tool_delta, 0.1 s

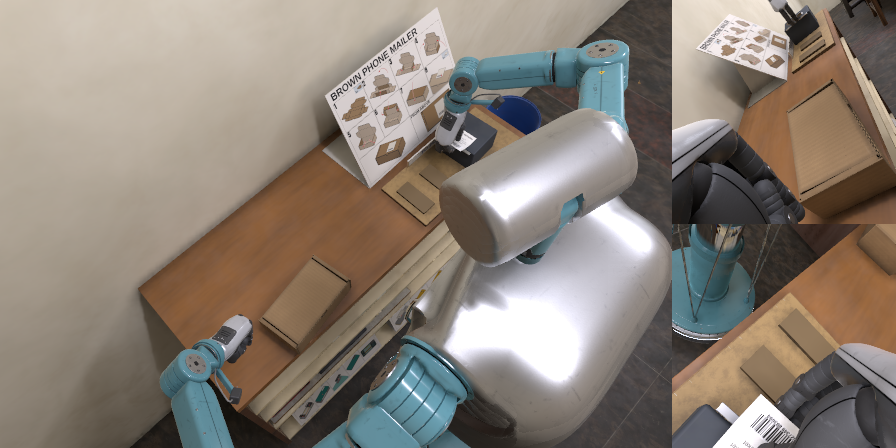R 246 1118 835, 29 91 31, -63 42 -66, 12, tips 16 33 125, 21 59 126, 4 61 125. L -257 1083 299, 4 100 8, -37 9 -92, 0, tips 21 -44 80, 17 -48 125, 7 -43 74. Base. Camera 1223, -5 88 47, 100 6 0

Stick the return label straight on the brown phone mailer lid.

R500501498500500500491t500505500i500494500m500495500 Lt500500501i500500500m500500500 B500500500
